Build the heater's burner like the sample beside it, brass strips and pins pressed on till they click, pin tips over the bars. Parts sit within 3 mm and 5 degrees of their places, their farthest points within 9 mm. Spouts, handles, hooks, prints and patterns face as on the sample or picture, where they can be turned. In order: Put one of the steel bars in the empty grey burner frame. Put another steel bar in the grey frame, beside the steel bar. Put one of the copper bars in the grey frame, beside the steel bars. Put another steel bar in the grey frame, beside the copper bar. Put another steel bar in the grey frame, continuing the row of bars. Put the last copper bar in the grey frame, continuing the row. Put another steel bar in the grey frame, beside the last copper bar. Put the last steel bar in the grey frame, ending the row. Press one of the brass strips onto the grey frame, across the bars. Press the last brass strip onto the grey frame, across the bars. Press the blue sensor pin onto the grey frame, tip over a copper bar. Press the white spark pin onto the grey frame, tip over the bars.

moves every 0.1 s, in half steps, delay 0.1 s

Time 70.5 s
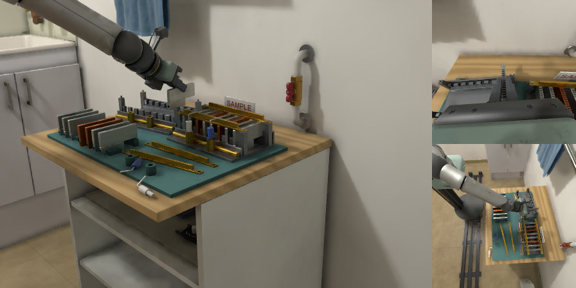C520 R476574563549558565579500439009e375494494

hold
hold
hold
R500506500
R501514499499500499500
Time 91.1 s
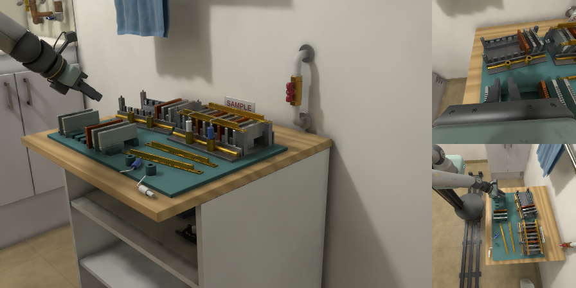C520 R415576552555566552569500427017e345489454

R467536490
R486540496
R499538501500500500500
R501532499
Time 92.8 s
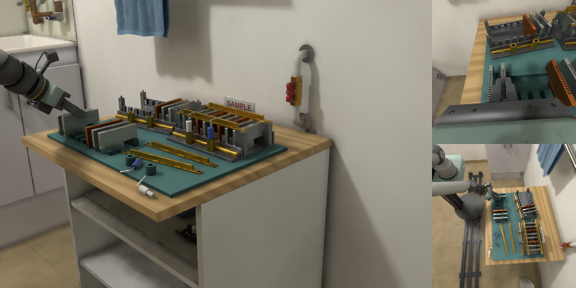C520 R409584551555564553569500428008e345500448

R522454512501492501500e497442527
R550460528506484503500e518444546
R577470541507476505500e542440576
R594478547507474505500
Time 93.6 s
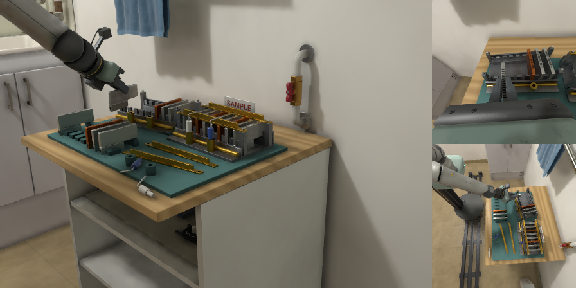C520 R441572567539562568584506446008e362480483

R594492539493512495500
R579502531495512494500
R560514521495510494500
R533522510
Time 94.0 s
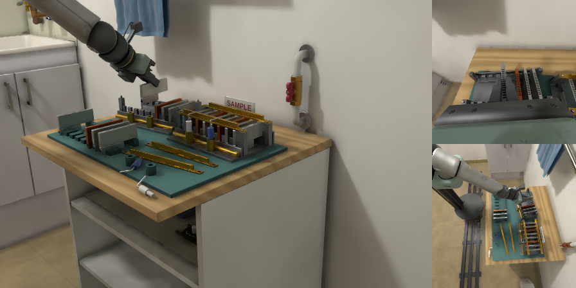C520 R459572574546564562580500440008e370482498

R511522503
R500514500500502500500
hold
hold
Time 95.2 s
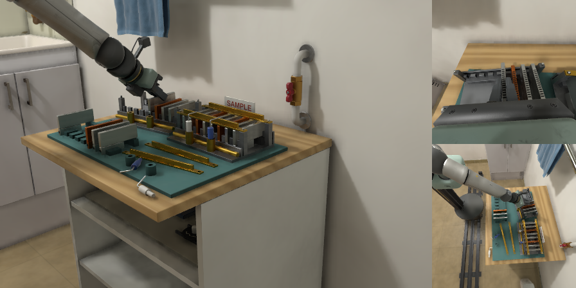C520 R461583574547565560579500439008e375490497

R500520500
R500510500
hold
R499502499
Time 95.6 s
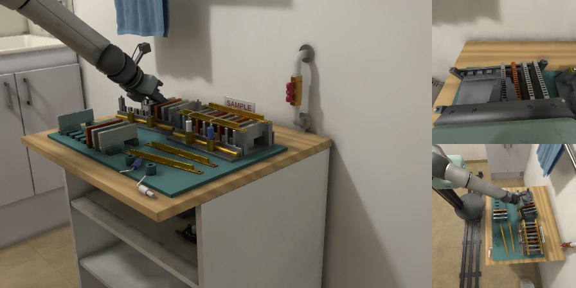C520 R461585574547564561579500439008e375493496

hold
R500502500500500500510
R500502500500500500509
hold
hold
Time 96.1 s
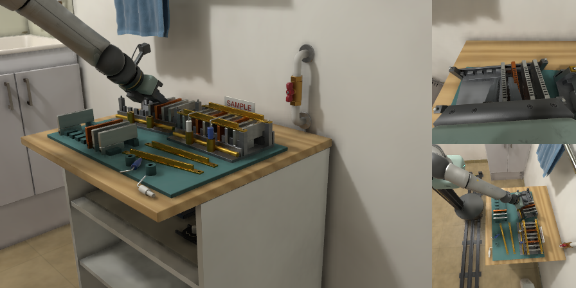C520 R461585574547564561579500439017e375493495

R500498500
R500486500
R500470500
R500458500
R499454496
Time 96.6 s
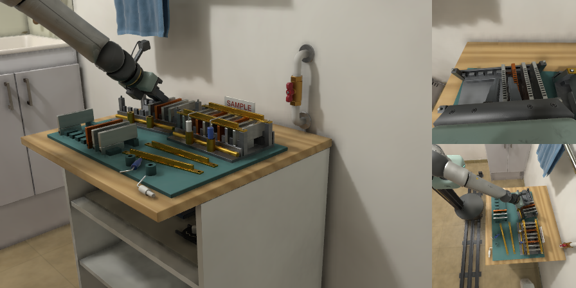C520 R461581574547564560579500439017e373488497

R490466480500502500500
R479482459501504501500
R467492430501506501500
R456496410500506500500
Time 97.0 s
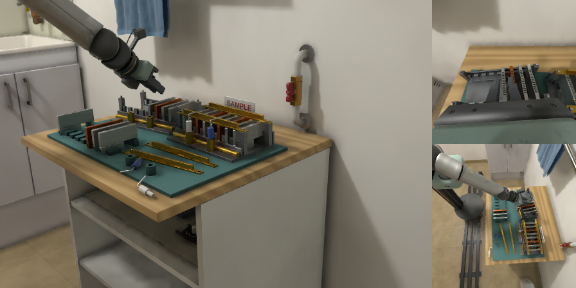C520 R458575568548564560578500437017e368483490

R450498397501508499500
R448500398501508499500
R448500398501508499500
R451502401500508500500
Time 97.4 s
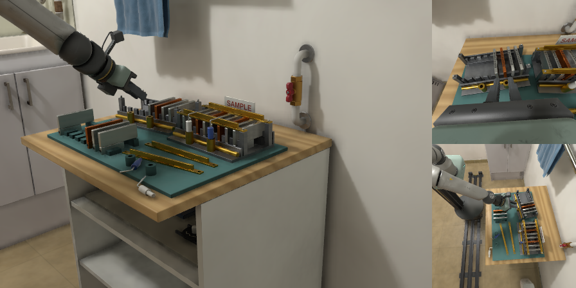C520 R446574546552564557574500432017e355482468

R456508410500506500500
R463512423500504500500
R470522440500504500500
R479530459501504499500
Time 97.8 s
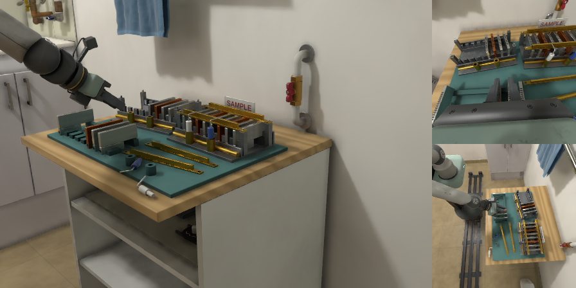C520 R437576527555563554570500429017e344484456

R490538477
R496540493
R500536500
R500526500
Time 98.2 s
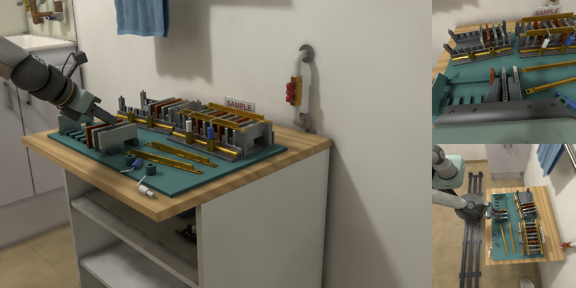C520 R435584523556563554569500428017e343494449

R500514500
hold
hold
hold
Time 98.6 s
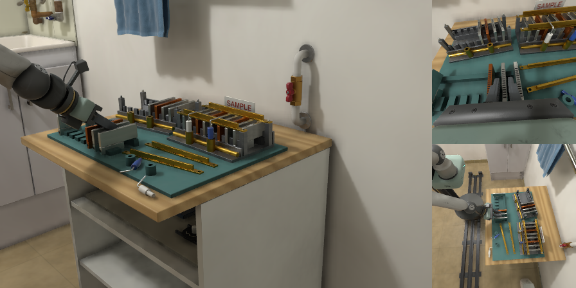C520 R435587523556563554569500428017e344495449

R500500500499500501483
hold
hold
hold
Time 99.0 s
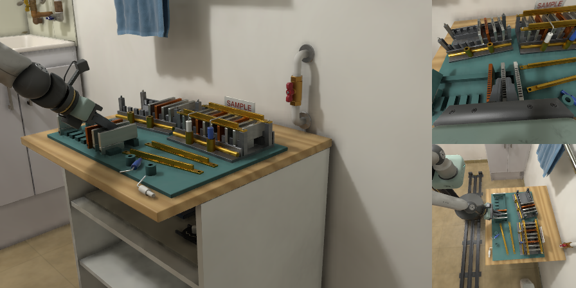C520 R435587523556563554569500428008e344494450

R500492500
R500480500
R501460504
R502440509
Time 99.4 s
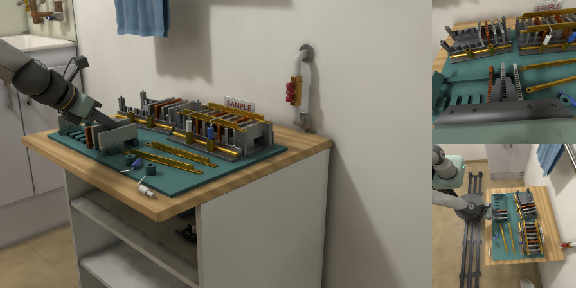C520 R435582523556563554569500428008e343490452

R507434526500498500500
R520442555501496499500
R530458581501494499500
R535474595500492500500
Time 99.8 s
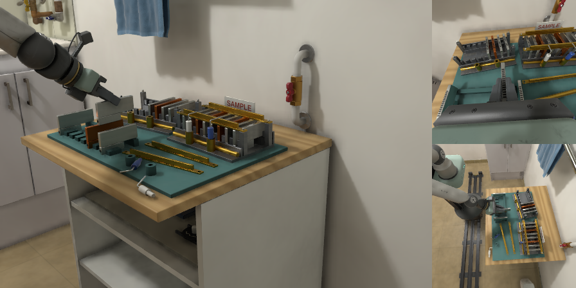C520 R439570534555563556571500430008e346479463

R539484602500492500500
R540490607500492500500
R537492604500492500500
R536494600500494500500
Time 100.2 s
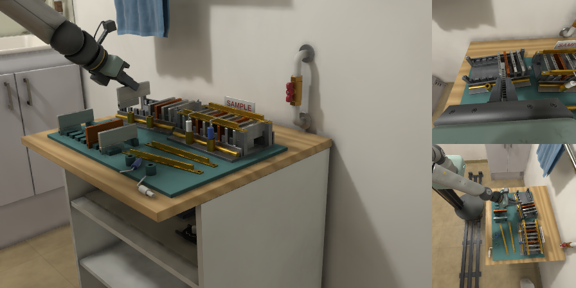C520 R448568557550563559576500435008e359477480

R534498591500494500500
R528504582501494499500
R522514566501496499500
R518528543500498500500
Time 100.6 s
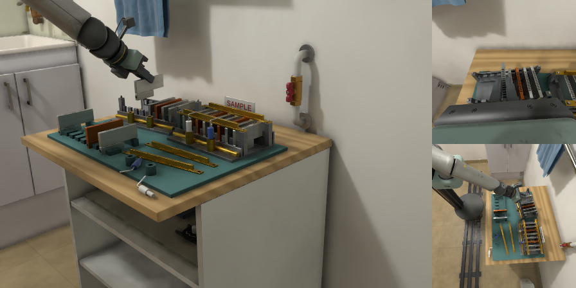C520 R454569575548563561579500438008e367480494

R510532526500498500500
R504528510
R500518500
hold
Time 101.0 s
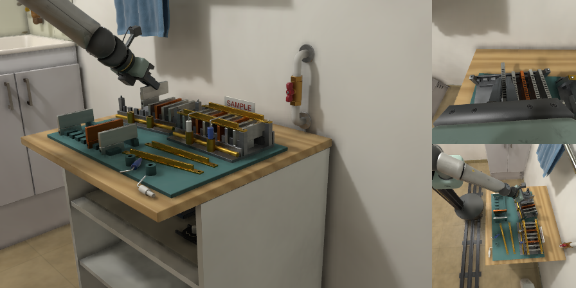C520 R456575578548563562579500439008e371485495

hold
hold
R501506499497500500500
R501512499
R500520500
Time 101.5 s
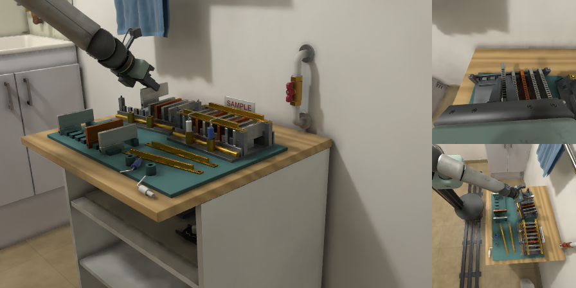C520 R456576578548563561579499439008e372486495

R499528499
R500532500
R501530499
R500524500
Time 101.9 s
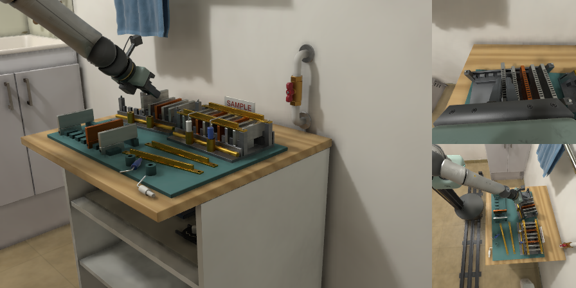C520 R456582578548563561579499439008e374492493

R500518500
R500512500
hold
R499500499499500501500
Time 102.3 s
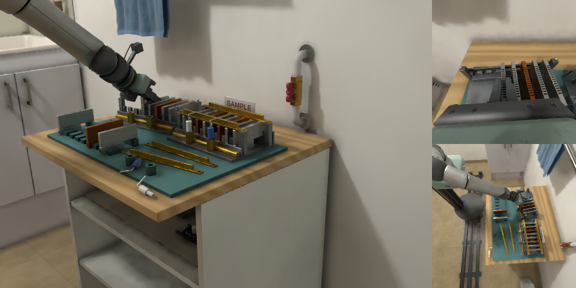C520 R456585578548563561579499439008e375495492

hold
hold
R500502500500500500510
R500502500500500500509
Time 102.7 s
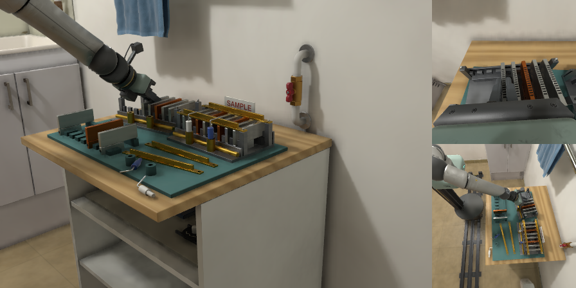C520 R456585578548563561579500439008e375494492

hold
hold
R499496501
R499486501
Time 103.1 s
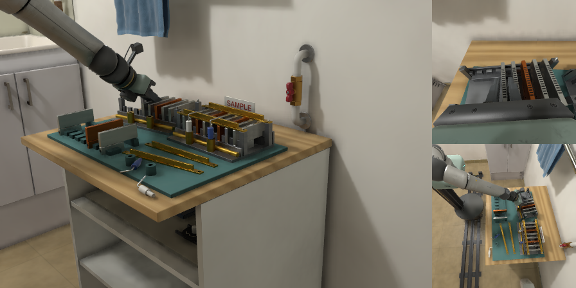C520 R456585578548563561579500439017e375494492

R500472500
R500458500
R497454497
R491466481
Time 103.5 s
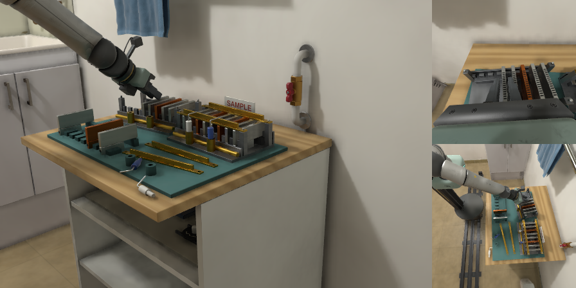C520 R455578578548563561579500439017e372486495

R481482461500504500500
R467492433500506500500
R456496413499506501500
R450498400499508501500
